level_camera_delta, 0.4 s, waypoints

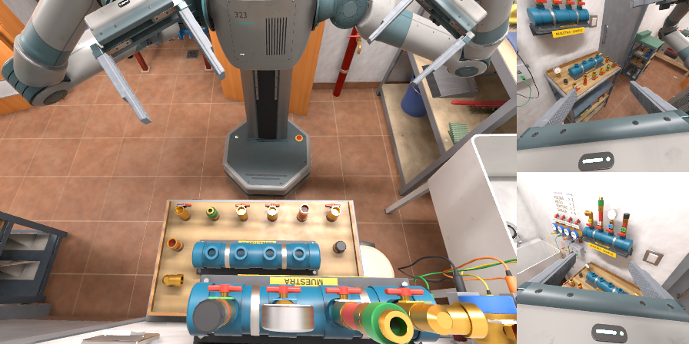R -136 311 290, 52 36 -77, -85 12 -52, 128. L 292 434 486, -71 49 -50, -68 -29 68, 128. Base. Camera 796, -4 90 43, 100 4 0

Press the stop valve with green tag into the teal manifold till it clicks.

R500500500500500500500 L462575368525469495500 B500500500
